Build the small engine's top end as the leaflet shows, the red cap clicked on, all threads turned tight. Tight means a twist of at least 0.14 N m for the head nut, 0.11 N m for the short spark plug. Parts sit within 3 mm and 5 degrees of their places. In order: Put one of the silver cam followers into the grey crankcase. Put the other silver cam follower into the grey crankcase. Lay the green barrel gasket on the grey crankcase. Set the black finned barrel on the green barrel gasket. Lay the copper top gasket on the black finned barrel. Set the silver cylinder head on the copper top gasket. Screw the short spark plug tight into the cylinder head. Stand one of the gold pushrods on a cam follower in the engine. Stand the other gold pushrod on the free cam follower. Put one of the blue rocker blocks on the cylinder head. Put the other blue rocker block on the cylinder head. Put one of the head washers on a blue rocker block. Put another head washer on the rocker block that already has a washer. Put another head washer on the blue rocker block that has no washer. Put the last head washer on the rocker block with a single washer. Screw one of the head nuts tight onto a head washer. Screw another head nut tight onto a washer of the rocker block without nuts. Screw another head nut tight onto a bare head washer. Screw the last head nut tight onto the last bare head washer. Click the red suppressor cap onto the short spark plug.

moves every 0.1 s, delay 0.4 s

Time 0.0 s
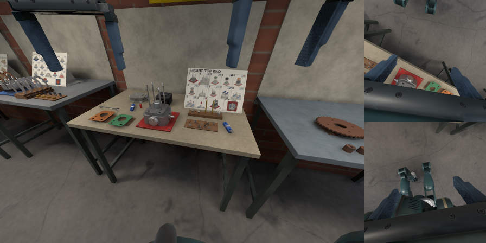C534 R534510302501600499599499511110e595482268 L456513314500600501401500489110e413478255 E494534

hold
R500498500 L500498500
R500492500e500492500 L500492500e500492500
R500484500e500483500 L500484500e500483500
R500477500e500478500 L500477500e500478500
R500473500e498477500 L500473500e502478501
R500475500e499478500 L500475500e501479500
R500478500e500479500 L500479500e500479500
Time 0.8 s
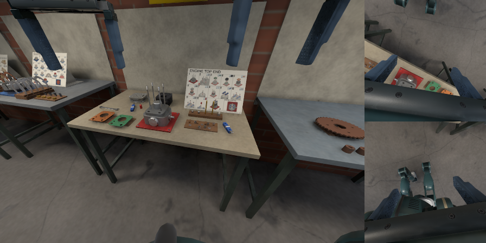C534 R534510302501600499599499511110e595482268 L456512314500600501401500489110e413478255 E494534

R500480500e500479500 L500480500e500479500
R500480500e500479500 L500480500e500479500
R500481500e501480500 L500480500e500479500
R500482500e501480500 L500482500e499480500
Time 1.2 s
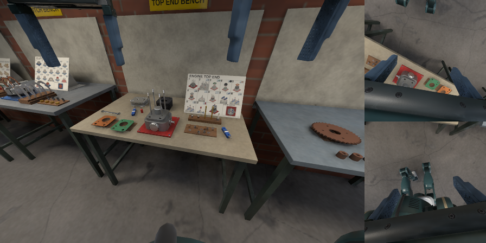C534 R534508302501600499599499511110e594482268 L456511314500600501401500489110e413478255 E494534

R500487500e502482500 L500487500e498481500
hold
hold
hold
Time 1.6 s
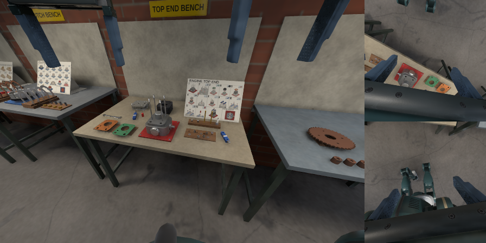C534 R534509302501600499599499511110e594482268 L456511314500600501401500489110e413478255 E494534

hold
hold
B501501499
B504504495
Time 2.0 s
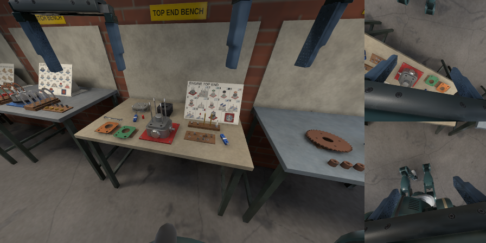C534 R534510302501600499599499511110e595482268 L456513314500600501401500489110e412478255 E494534

B511510487
B520517477
B527523468
B533527462
B537531458
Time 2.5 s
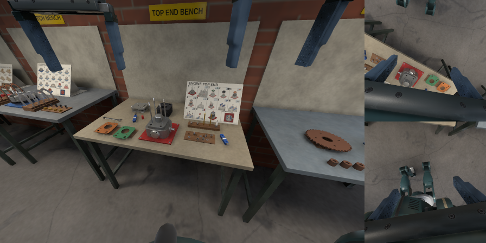C534 R534510302501600499599499511110e595482268 L456513314500600501401500489110e412478255 E494534

B539533455
B539533454
B538531455
B535529458
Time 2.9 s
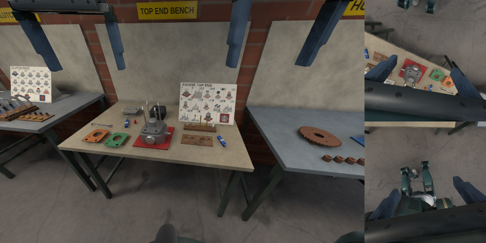C534 R534510302501600499599499511110e595482268 L456513314500600501401500489110e412478255 E494534

B531526464
B525521471
B518515479
B509508488
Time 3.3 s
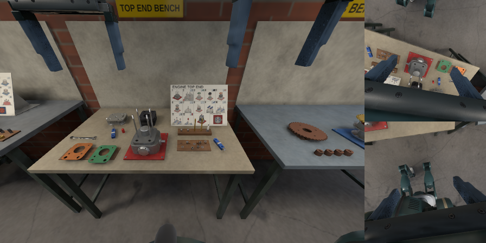C534 R534510302501600499599499511110e595482268 L456513314500600501401500489110e413478255 E494534

B503503497
B503504501
B507510501
B511517500
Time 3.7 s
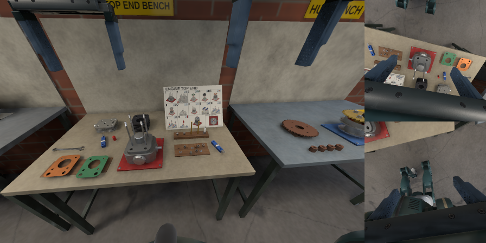C534 R534510302501600499599499511110e595482267 L456513314500600501401500489110e413478255 E494534

B515522500
B518527500
B521531500
B523534500
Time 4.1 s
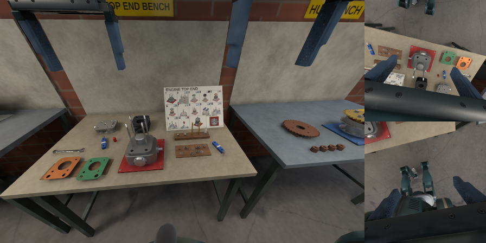C534 R534510302501600499599500511110e595482268 L456513314500600501401500489110e412478255 E494534

B525535500
B525536501
B525536501
B524536500
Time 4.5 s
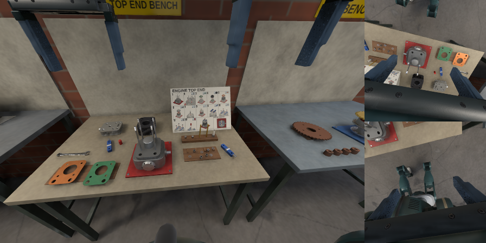C534 R534510302501600499599499511110e597482267 L456513314500600501401500489110e415478254 E494534

B523534500
B521530500
B518526501
B515522500
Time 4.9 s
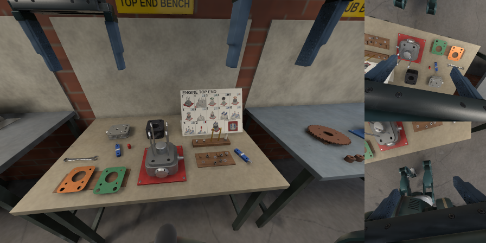C534 R534510302501600499599499511110e595482268 L456513314500600501401500489110e413478255 E494534

B512518500
B509512500
B504506500
hold
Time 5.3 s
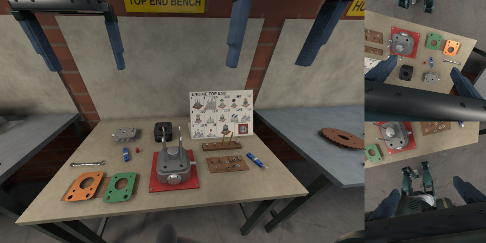C534 R534510302501600499599499511110e595482268 L456513314500600501401500489110e413478255 E494534

hold
hold
hold
hold
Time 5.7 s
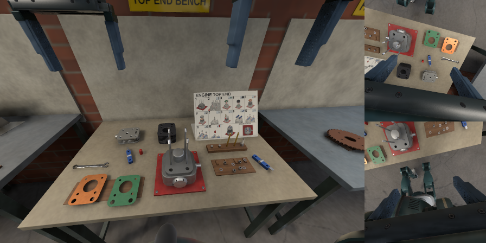C534 R534510302501600499599499511110e595482268 L456513314500600501401500489110e413478255 E494534

hold
E502502
E511513
E522527
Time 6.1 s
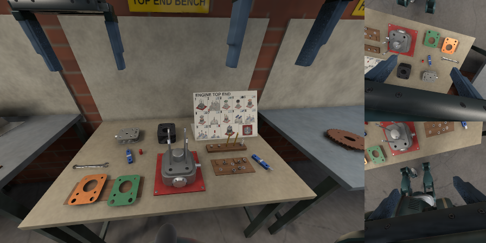C534 R534510302501600499599499511110e595482268 L456513314500600501401500489110e413478255 E494534

E526533
hold
hold
hold
hold
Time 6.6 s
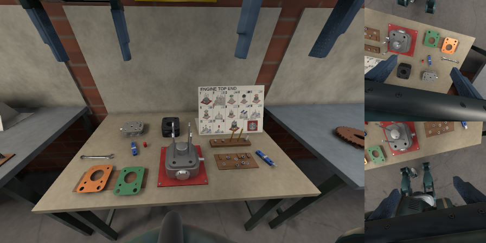C539 R539508300501600499600499504110e597480262 L462511317500600501400500496110e415476262 E498539

hold
hold
hold
hold
L502500500500500499500
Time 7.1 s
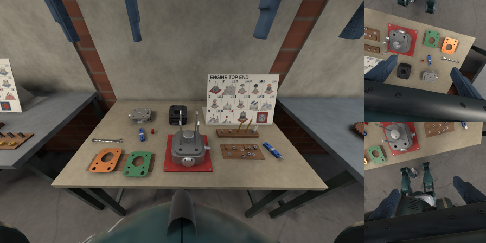C541 R541507299501600499600499501110e598479259 L465510319500600501400500500110e416475265 E500541

L506501500500498497500
L510503500499497494500
L515503500498496490500
L521503500498494487500
L526502499497492484500
L530500498495490481500
L533496498493487478500
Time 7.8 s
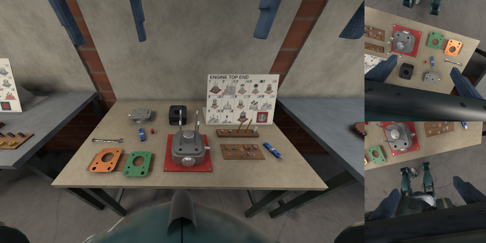C541 R541507299501600499600499501110e598479259 L469511319509600500400509496110e415476266 E500541

L537491498490485476500
L538486497486483474500
L539479498483481471500
L537472499479479470500
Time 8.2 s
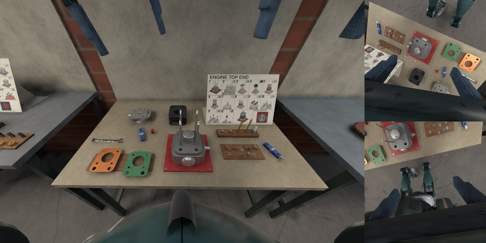C541 R541507299501600499600499501110e598479259 L482511318535593496408534480110e411479268 E500541

L533465502473478468500
L527458506468477467500
L519453511463477467500
L510450517458478467500
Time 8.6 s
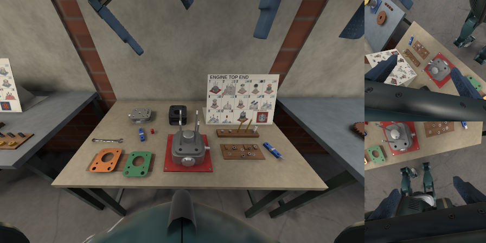C541 R541507299501600499600499501110e599479259 L498502317571569491438557446110e407484271 E500541

L500450525453479466500
L490453533449480465500
L479459540445482465500
L470468545442484465500
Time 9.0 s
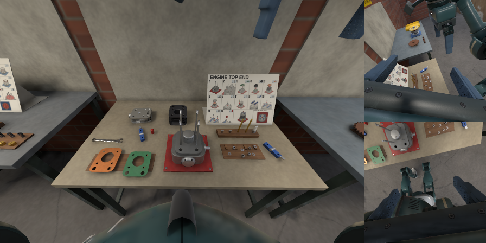C541 R541507299501600499600499501110e598479259 L507483321597523495487533406110e400490274 E500541

L463479547441487464500
L458492548440489463500
L455507547440491463500
L455520542440492464500e485526502
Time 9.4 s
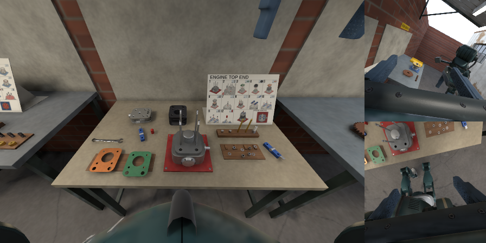C541 R541507299501600499600499501110e598479259 L497464340593475528509443418110e394498275 E500541

L456532534441493465500e486523498
L459540525442493466500e487522497
L464550516444493468500e488522497
L469556506446492471500e488519494
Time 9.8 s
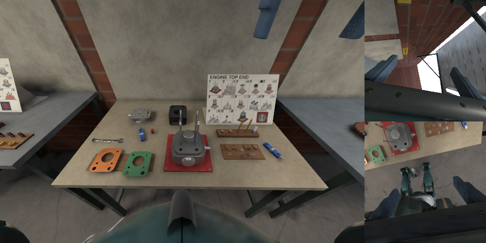C541 R541507299501600499600499501110e599479259 L481467357574471561477404482110e387509276 E500541

L472560497448491475500e489517493
L475562488450490480500e491512492
L477563481453488485500e491509490
L477563474456487490500
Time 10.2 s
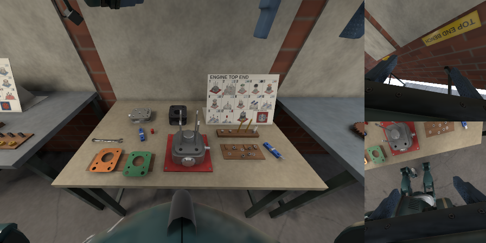C541 R541507299501600499600499501110e598479259 L465487364558501582435440547110e381518274 E500541

L475562470458487496500
L472559467461486501500e495500490
L469555465465486506500e495496488
L466550464468486509500e496495489
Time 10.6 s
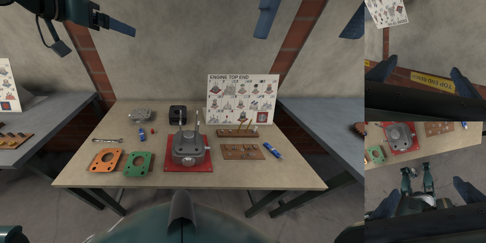C541 R541507299501600499600499501110e598480259 L453517355548550572416502554110e377523270 E500541

L465543464471487510500e497494490
L466535466474488511500e497494490
L469528468478490511500e498494491
L472522470481491510500e498495492
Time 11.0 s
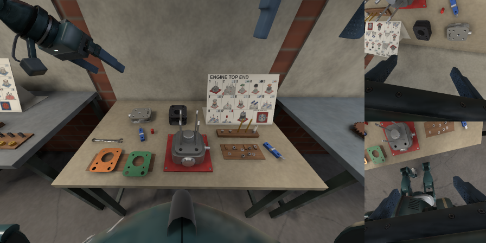C541 R541507299501600499600499501110e598480259 L440540340529584546406517530110e375523265 E500541

L475517472483492508500e498496492
L479513475485493507500e499496494
L482510478487494506500e499498495
L486507482490496505500e499499496
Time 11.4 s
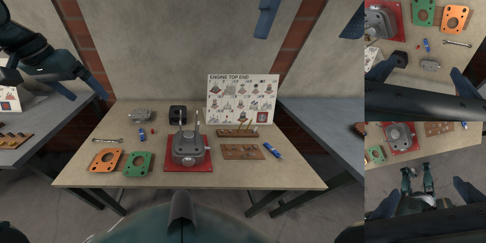C541 R541507299501600499600499501110e598480259 L427551326511597521401509511110e373521261 E500541

L489505486492497504500e499499497
L493503490494498503500
L496501495497498502500
L498500498
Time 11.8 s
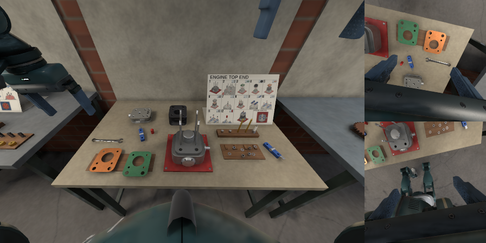C541 R541507299501600499600499501110e598479259 L420555318503600505400503502110e373520258 E500541

L500500500500500500500
L500500500
hold
R500501501500500500494 L500500500
